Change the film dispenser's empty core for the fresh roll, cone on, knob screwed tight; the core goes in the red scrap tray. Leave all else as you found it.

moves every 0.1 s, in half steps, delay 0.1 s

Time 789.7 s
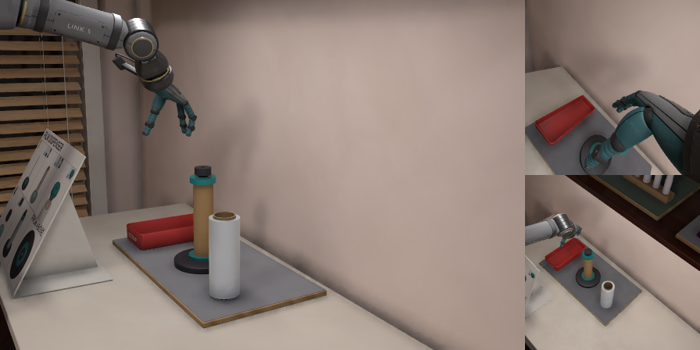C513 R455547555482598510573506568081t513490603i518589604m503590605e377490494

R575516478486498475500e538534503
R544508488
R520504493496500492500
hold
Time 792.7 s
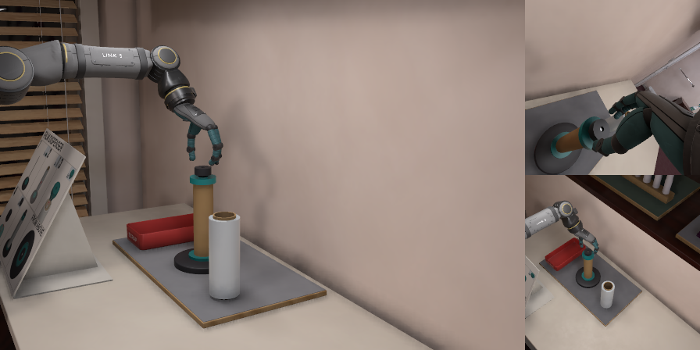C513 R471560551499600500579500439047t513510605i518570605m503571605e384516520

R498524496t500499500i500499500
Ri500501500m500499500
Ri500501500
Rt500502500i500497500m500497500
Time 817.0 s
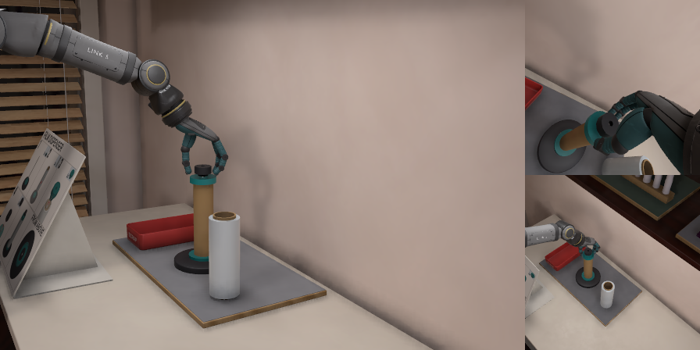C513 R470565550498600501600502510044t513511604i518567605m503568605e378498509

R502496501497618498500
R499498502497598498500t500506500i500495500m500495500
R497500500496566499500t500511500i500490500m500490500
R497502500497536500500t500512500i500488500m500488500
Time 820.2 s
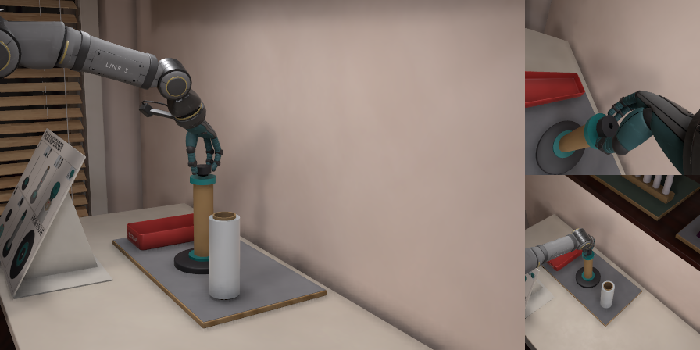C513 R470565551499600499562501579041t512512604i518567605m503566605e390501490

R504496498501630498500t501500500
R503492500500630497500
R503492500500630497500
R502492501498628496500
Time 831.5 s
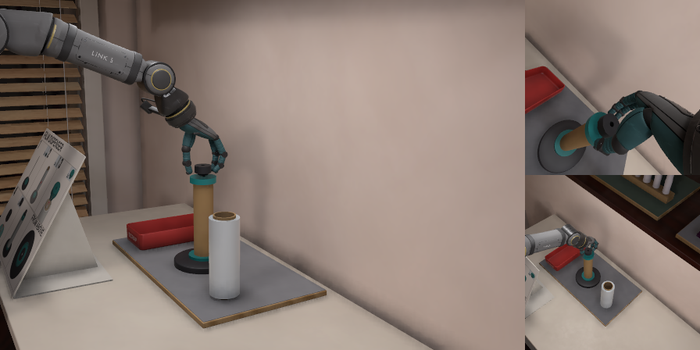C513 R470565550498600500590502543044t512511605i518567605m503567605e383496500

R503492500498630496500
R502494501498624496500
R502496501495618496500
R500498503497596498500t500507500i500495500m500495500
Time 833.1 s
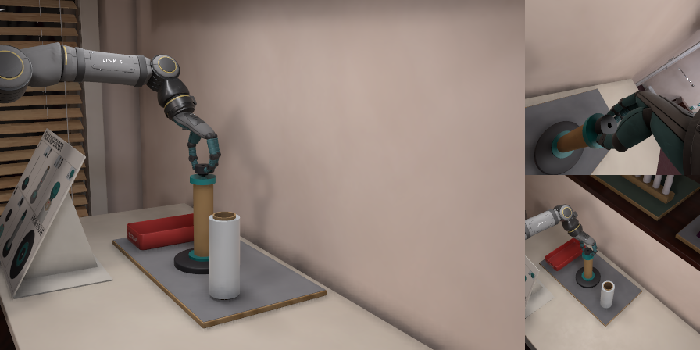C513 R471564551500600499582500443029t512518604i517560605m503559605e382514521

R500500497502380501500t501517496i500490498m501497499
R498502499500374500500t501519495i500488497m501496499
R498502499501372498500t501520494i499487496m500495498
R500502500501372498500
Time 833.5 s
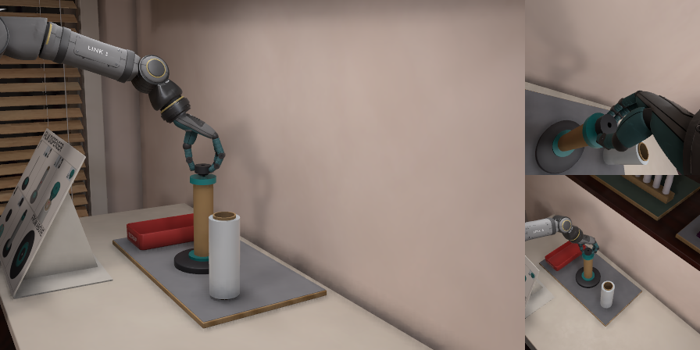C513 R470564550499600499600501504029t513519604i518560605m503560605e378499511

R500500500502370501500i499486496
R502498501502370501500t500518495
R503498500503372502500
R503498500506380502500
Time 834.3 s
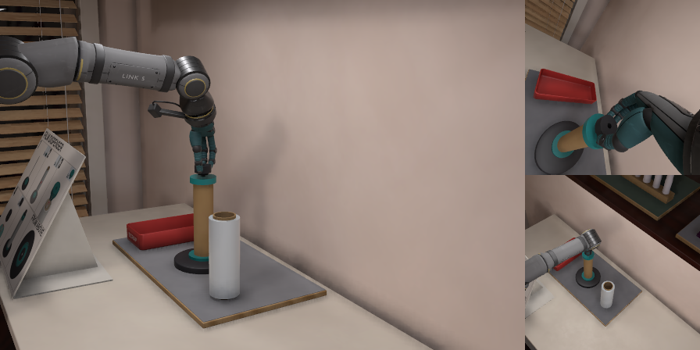C513 R471564551500600499516500599029t512517605i517560605m503559604e399515490

R500500500502544501500t499500500i500503500m500503500
R500500497502580501500t499500499i500503500m500504500
R498500496500600500500t500497499i500505500m500505500
R498500496499612502500t501495499m500504500
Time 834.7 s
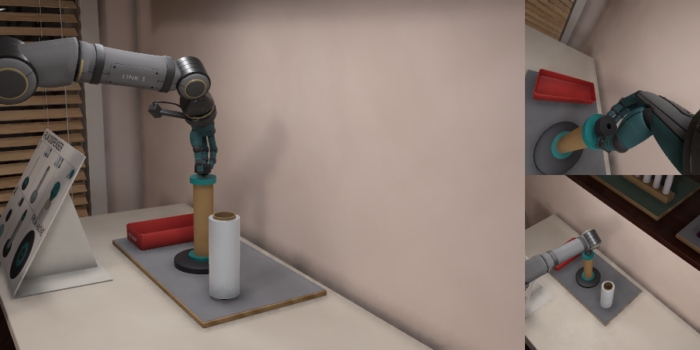C513 R471564551500600500528500596035t511515605i517563605m503562605e397510489

R500500497500616500500t501496500i500503500m500503500
R501500498500618500500
R501498498501618498500
R501496498500618497500
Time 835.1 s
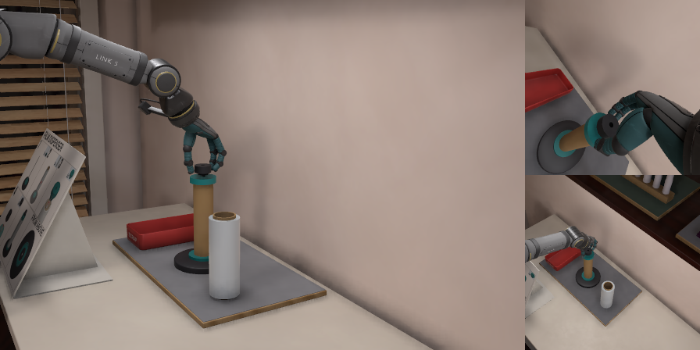C513 R470565550499600499580501560043t512511604i517567605m503567605e386497495

R503494500500620497500
R502494501498608496500t501505500i500496500m501496500
R502494501498576496500t501511500i500490500m501491500
R500496503497542498500t501512500i500488500m500489500
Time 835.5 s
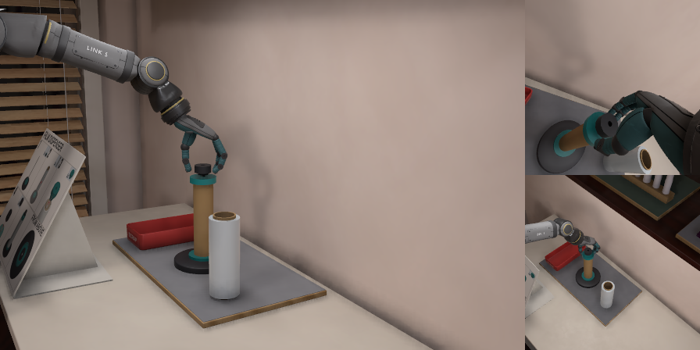C513 R470564550498600501600501505043t512511604i517567605m503567605e377499512

R500498500t500511500i500490500m500490500
Rt501504499i500497499m500501500
Rt502512497i500493498m500500499
Rt503520494i499488496m500496498
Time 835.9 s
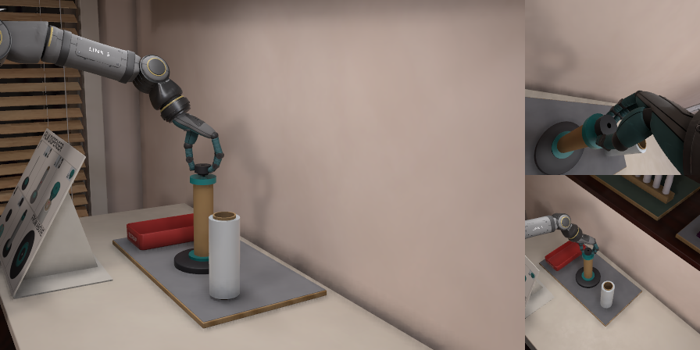C513 R471564550500600500598500479030t512517605i518560606m503559606e377502516

Rm500495498
R501498498500498500500t502520495i499484496m500492498
R501498498500466500500
R501500498502424501500
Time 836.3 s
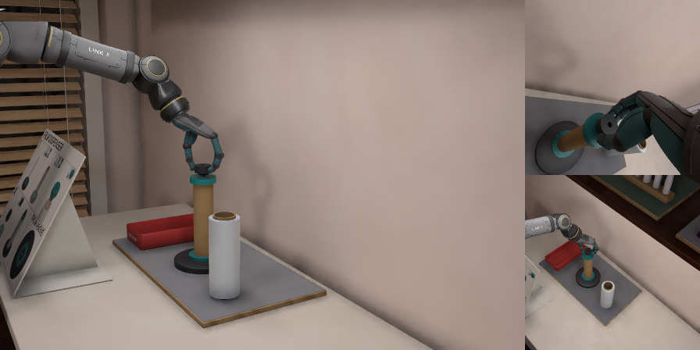C513 R470564551500600500598500480029t512519604i517561605m503560605e377502516

R498500499502388501500
R498500499500370500500
R500500500500364500500
R500500500501366498500t501517496i500487497m501495499
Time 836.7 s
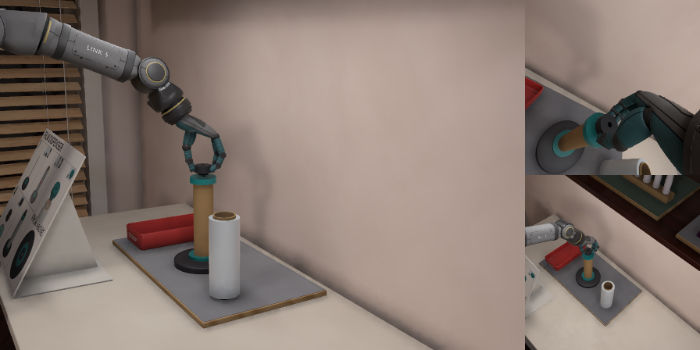C513 R470564550499600499595501530028t513519604i517561606m503559605e380496504

R500498500503394500500t501507499i500494499m500498500
R501498498506436499500t501500500i500501500m500501500
R498500499502504501500t500499500
R497502500500566503500t500499500i500502500m500502500
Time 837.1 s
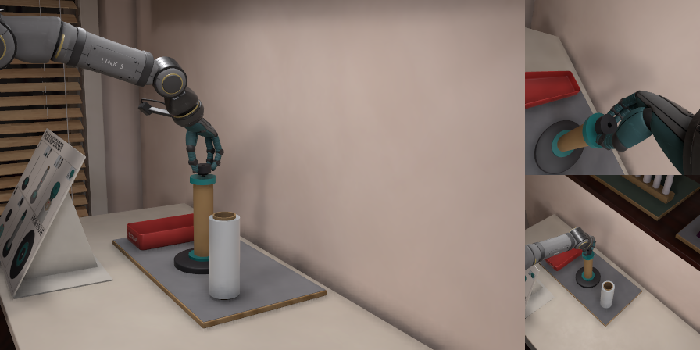C513 R471564550501600499559500581030t513517605i517561606m503560605e391501490

R497502500499610502500t500498500i500502500m500502500
R500500500500630500500t500496500i500504500m500504500
R502494497501636498500t500494500i500505500m501506500
R504490498501636496500t500503500i500498500m501499500
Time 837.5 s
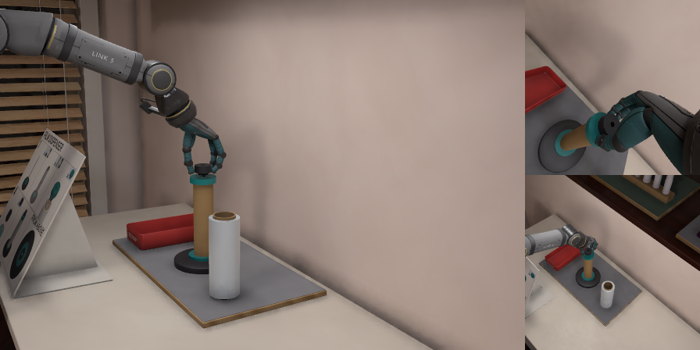C513 R470565551498600499589502546036t513515605i517565606m502563605e383497500

R503490500499606494500t500510500i500490500m501491500
R502492501498568493500t500513500i500488500m500488500
R501496498498532496500t500502499i500498499m500500499
Rt501508498i500495498m500500499
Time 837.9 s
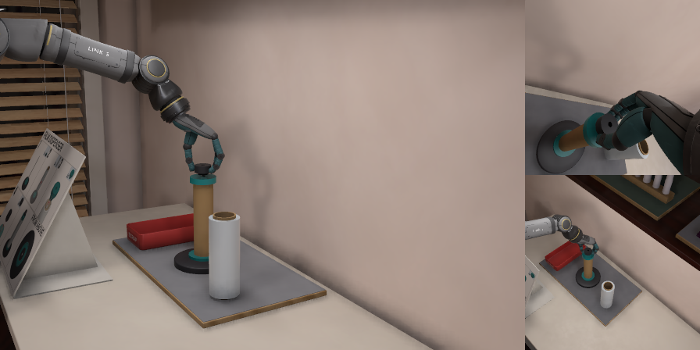C513 R470564551499600501599501484030t512518605i518561606m503560606e377501515

Rt502516495i500490497m500498498
Rt503521494i499487497m500495498
hold
Rt503520494i499485496m500493498
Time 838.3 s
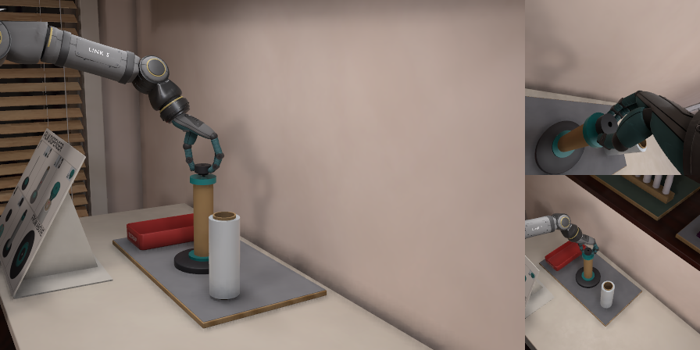C513 R470564550500600500598500479029t512519604i518561605m503561605e377502516

R501496498500484500500
R501498498500442500500
R501498498500398503500
R501498498502370501500
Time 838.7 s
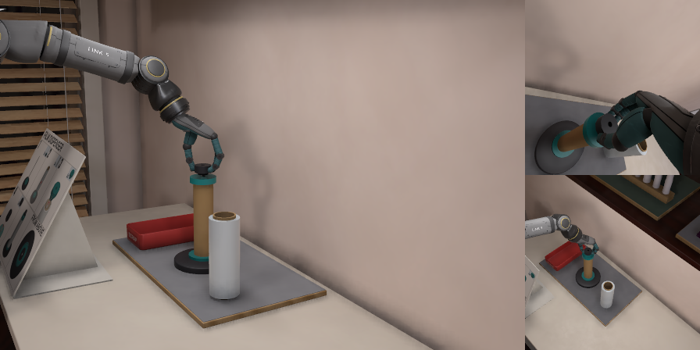C513 R470564550500600500599500488028t513519604i517561605m503560605e377500514

R500498500500358500500
R500496500501356498500
R500492500504372498500
R500488500506414499500
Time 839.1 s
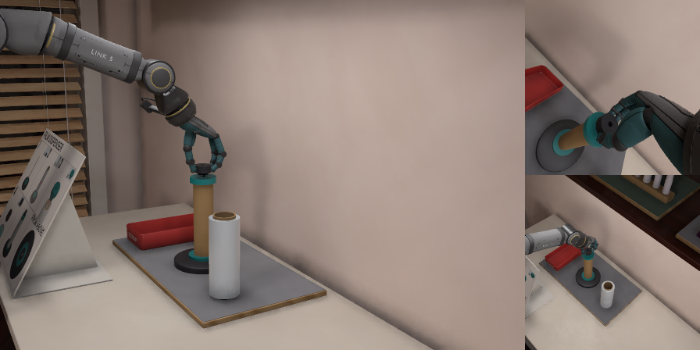C513 R470564550499600498580502560028t514520604i517561605m503560604e385497496

R500486500
hold
R500496500
hold
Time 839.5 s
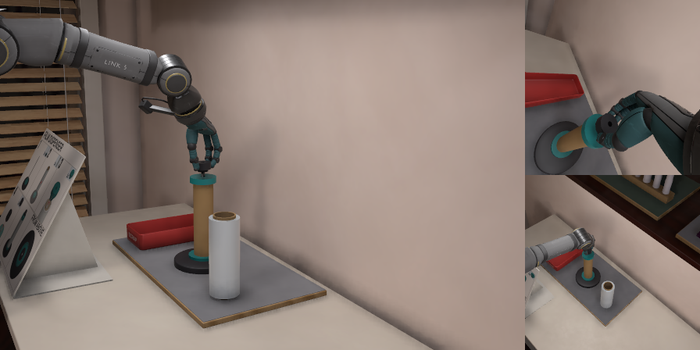C513 R471562550501600500552500585028t513520604i517561605m503560605e392502489

hold
hold
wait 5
Rt501520494m501495499
hold
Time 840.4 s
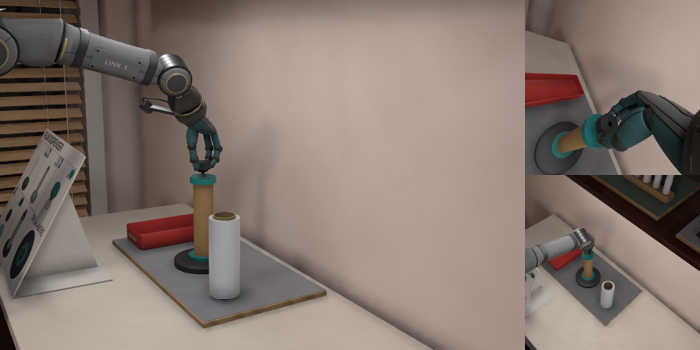C513 R471563550500600500552500585028t513520604i517561605m503560605e392502489

hold
R497486500
R496474499
R494462498
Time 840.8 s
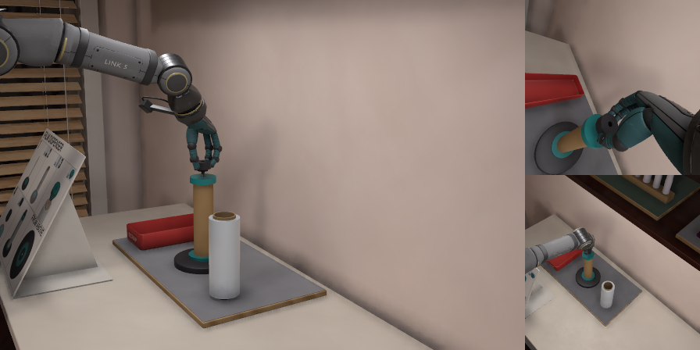C513 R470562550500600500552500585028t512520604i518561605m503560605e392502489

R493460490
R480472456500498500500
R466490415
R456506388500496500500
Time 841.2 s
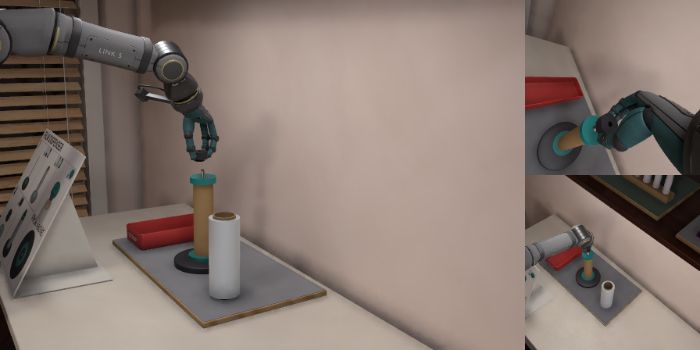C513 R469557549500600500552500585028t512520604i518561605m503560605e389499488

R452520383e454456424
R459538398499496502500
R466558415
R476580438499496502500
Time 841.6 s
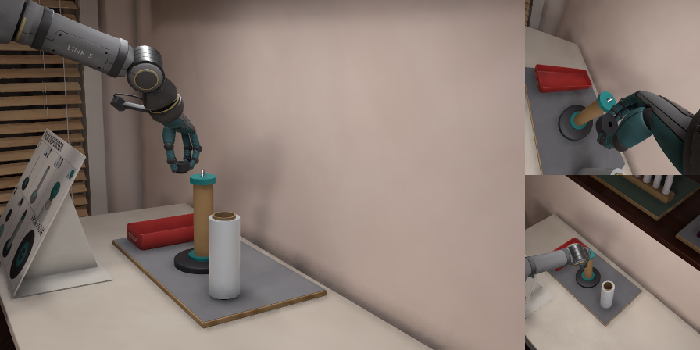C513 R461560529501600500551500586028t512520604i518561605m503560605e382491476

R484600458
R492620477502496501500
R495634489
R500640497500496500500t503520494
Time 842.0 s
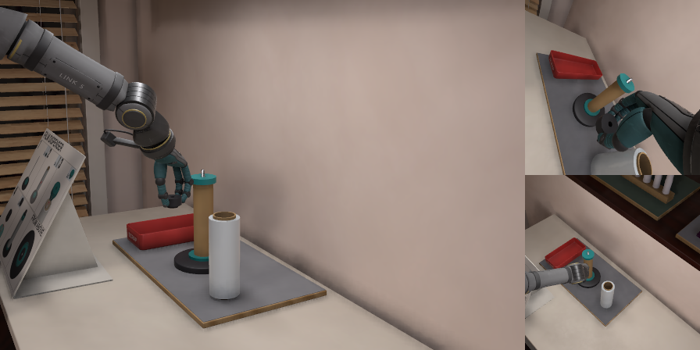C513 R459577522500600500549500587028t512520604i518561605m503560605e384493470

R500640500
R500638500
R500630500500498500500
R498606499
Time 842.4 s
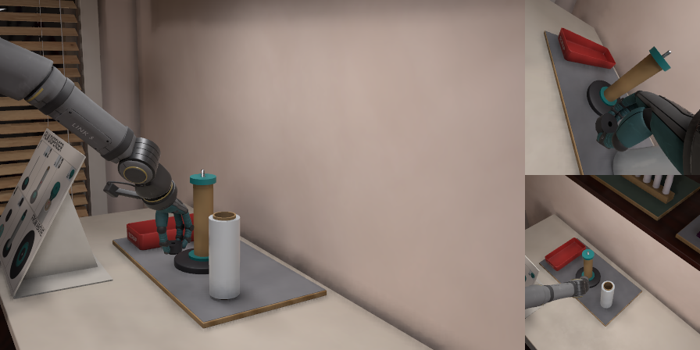C513 R459598522500600500548500588028t513520604i518561605m503560605e393505467

R500578500t502515496i499489498m500496499
R500546500t500505499i500496499m500499499
R500522500t500499500i500501500m500501500
Rt500499500i500501500m500501500
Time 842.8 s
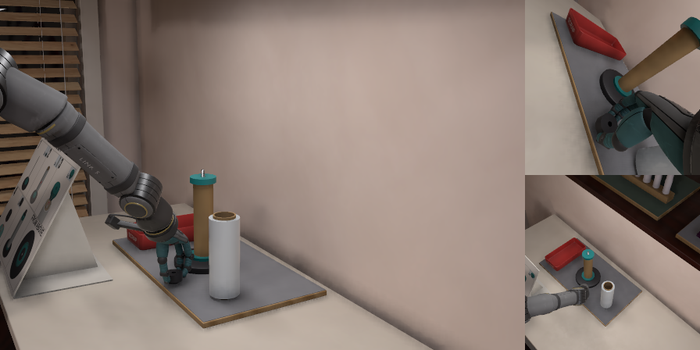C513 R459613521500600500547500588030t514519604i518562605m503560605e399515465

R500500500t500499500i500502500m500502500
Rt500498500i500502500m500503500
Rt500494500i500505500m500506500
Rt500492500i500506500m500506500
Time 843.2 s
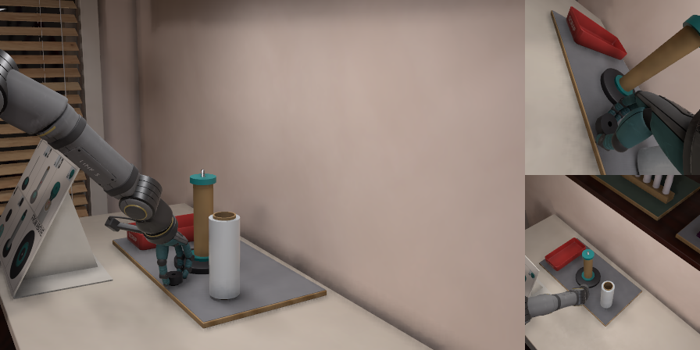C513 R458614521500600500547500588035t513516604i518565605m503563605e399515465

Rt499494500i500504500m500505500
hold
R500482500498498499500
R499444502500494497500
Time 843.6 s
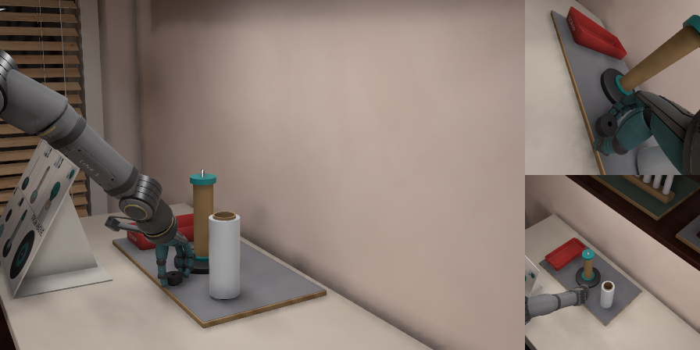C513 R458614521500600500547500588047t513510604i518569605m503569605e399515465

R498404506499486494500t500496500i500504500m500504500
R496378509498476489500t500490500i500510500m500510500
R495366514499466484500t500490500m500510500
R495362516499460482500
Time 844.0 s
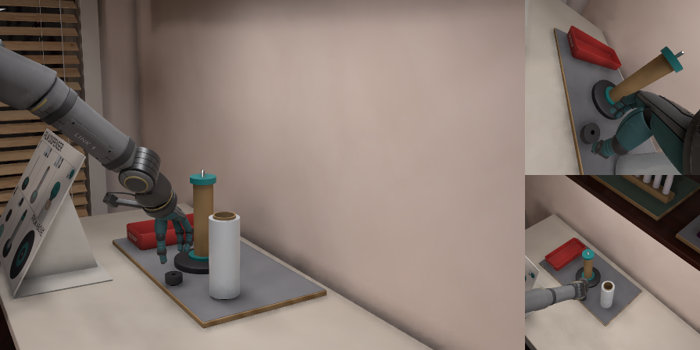C513 R458599523504600500539499592059t513504605i518576606m503576605e395508465

R497362520498458479500
R503368527498456479500i500501500
R508376536498456479500
R516386549497456480500
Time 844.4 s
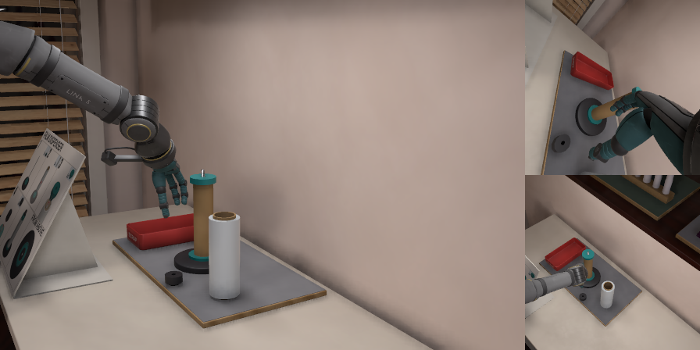C513 R458576526517599501515496599068t512499604i518579605m503580605e388499465

R524398562497458480500
R533412576497458480500
R542434588500458480500
R552466598498456479500
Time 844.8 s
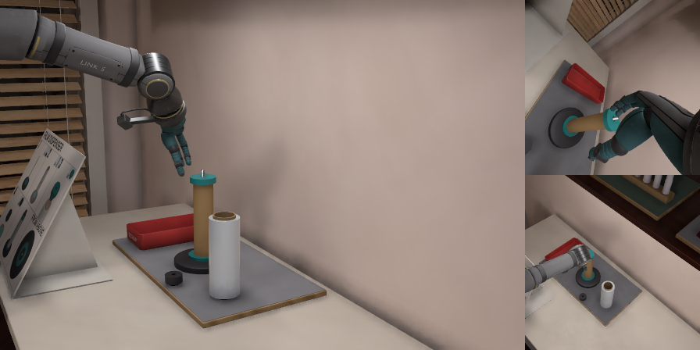C513 R463559537527596505490498599068t512499604i518580605m503580605e388498469

R549492588499464482500
R533506559499476487500
hold
hold
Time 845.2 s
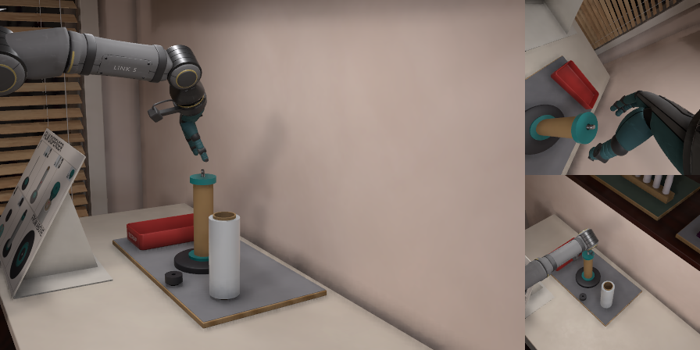C513 R470557550534593510471500596068t512499604i518580605m503580605e397508481

hold
hold
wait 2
R501532498
R504564498
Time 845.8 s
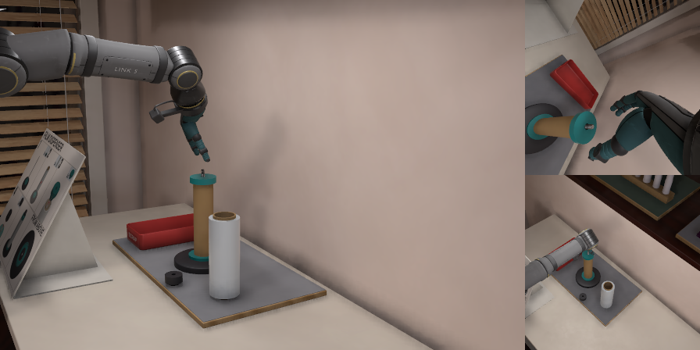C513 R470557551535593511470500595068t512499604i518580605m503580605e397509481

R504578498
R503564500t500503500i500498500m500497500
R500540500t500509500i500492500m500491500
R500520500t500512500i500489500m500488500
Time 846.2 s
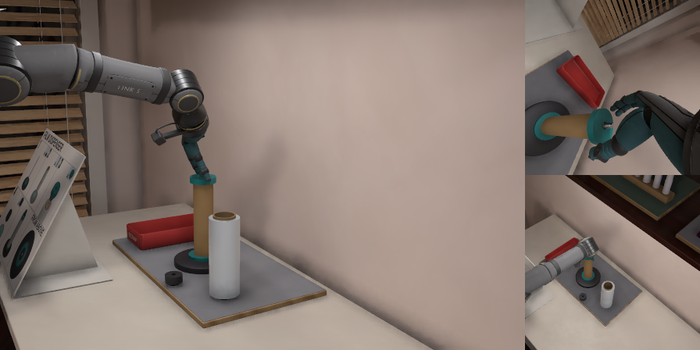C513 R471567550535593511470500595067t513499604i518579605m503579605e399512480

Rt500512500i500489500m500488500
Rt500511500i500489500m500490500
Rt501506500i500497500m501500500
Rt501515498i500493499m501499499
Rt502522497i500489499m501496499
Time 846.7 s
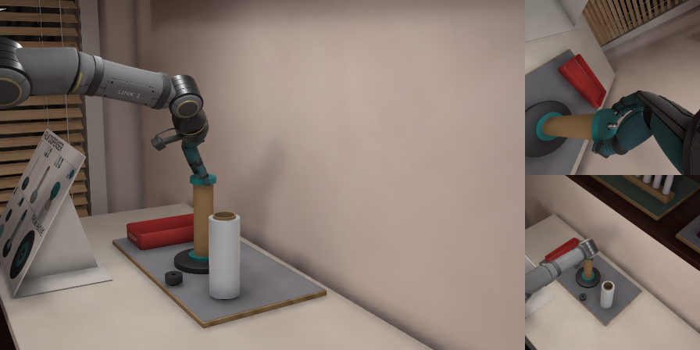C513 R471570551535593511470500595049t512507605i518569606m503568606e399513480

Rm500494499
Rt502521497i499484498m500491499
hold
R501484498
R501454498
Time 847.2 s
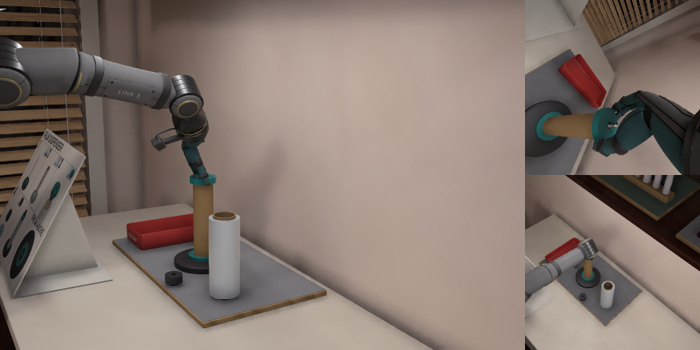C513 R471570550535593511470500596048t513509604i518570605m503569605e399513480

R498424499
R494408501
R473420503500494500500
R444446506500484500500
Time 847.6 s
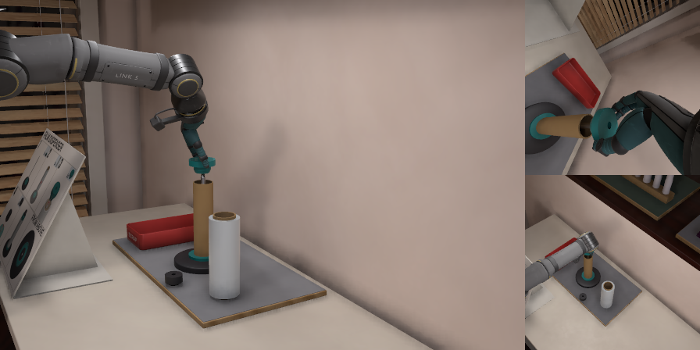C513 R470559550535593511470500596048t513509605i518570605m503569605e398510481

R412482508500476500500
R394510506499470502500
R395534507499470502500
R406554506499474502500
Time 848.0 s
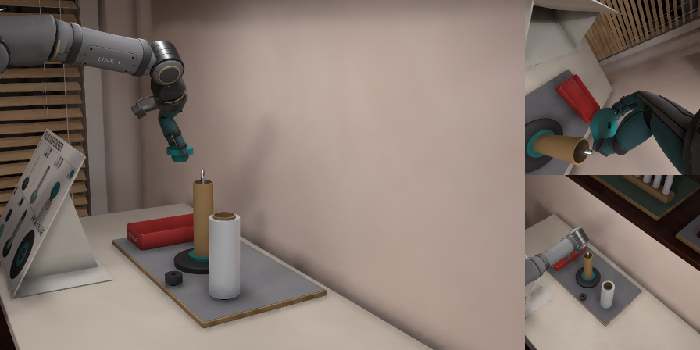C513 R459555552534593515460500592048t513509605i518570605m503569605e393502477

R426574506500480500500
R448594504500486500500
R469612502502490501500
R484626501
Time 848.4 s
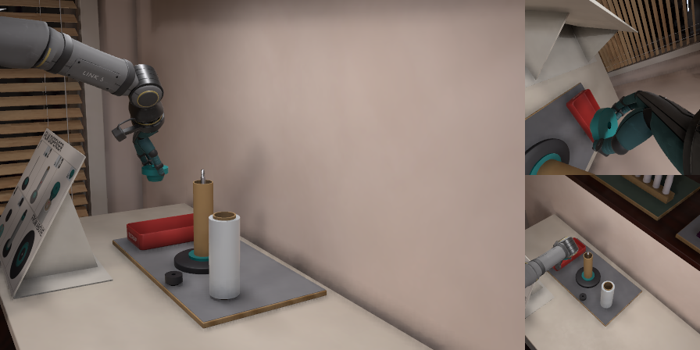C513 R444568553532593519448501586048t513509605i518570605m503569605e391500472

R496634499
R497638500
R500636500
R500632500t500522496i500485498
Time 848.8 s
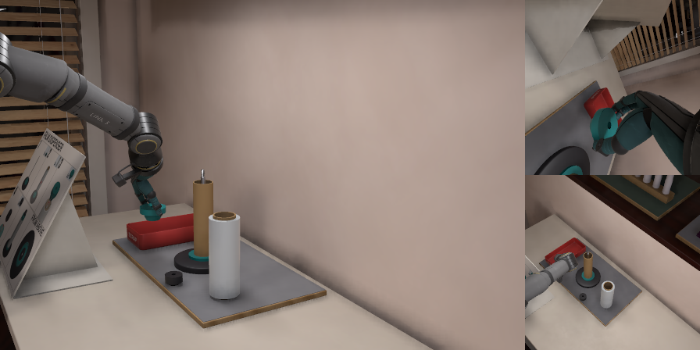C513 R443587553531593520447500585048t513509605i518570605m503569605e397509471

R501614498
R498590499
R498558499t501511499i499493499m500496499
R498532499t501500500i499500500m500499500
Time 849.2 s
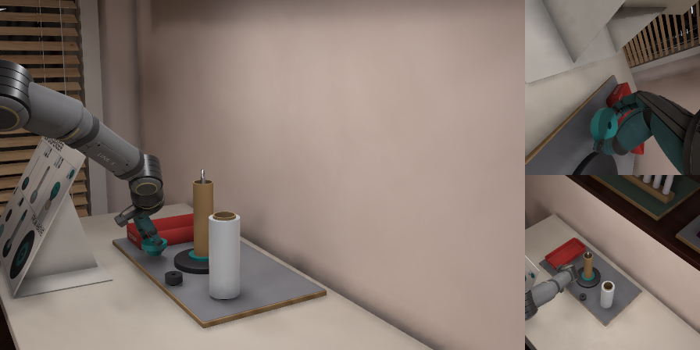C513 R443609553531593520447499585048t512509604i518570605m503569605e403521472

R500514500t501499500i500501500m500501500
Rt500499500i500502500m500502500
Rt500499500i500502500m500503500
Rt500498500i500503500m500503500
Rt500492500i500508500m500508500
